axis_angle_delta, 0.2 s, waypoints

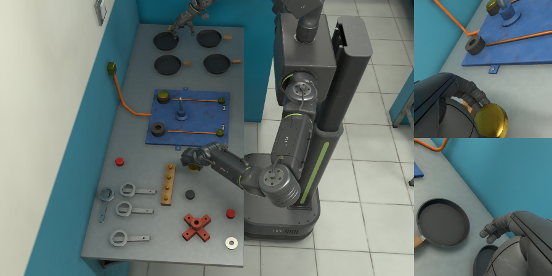R 502 -393 117, 0 0 -100, 97 26 0, 68, tips 13 -1 105, 20 80 105, 5 80 105, -8 34 55, -18 33 50. L 411 260 44, -2 1 -100, -79 61 2, 39, tips 13 -12 105, 20 -64 105, 5 -64 106, -8 -33 49, -18 -34 44. Base. Camera 321 1041 1279, 3 -59 -81, -100 -5 0

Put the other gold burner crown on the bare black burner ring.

right position: 0.0 0.0 0.0; rotation: 0.99 -0.03 0.10 0.1; gripper: 6.8; thumb: 0.0 0.0 0.0; index: 0.0 0.0 0.0; middle: 0.0 0.0 0.0; ring: 0.0 0.0 0.0; little: 0.0 0.0 0.0
left position: 4.5 -4.6 0.7; rotation: -0.01 -0.09 1.00 10.6; gripper: 2.5; thumb: 0.1 -2.4 -0.5; index: -0.1 1.2 -0.2; middle: 0.0 1.2 -0.3; ring: 0.0 -0.1 -0.1; little: 0.0 0.0 0.0
base: 0.0 0.0 0.0
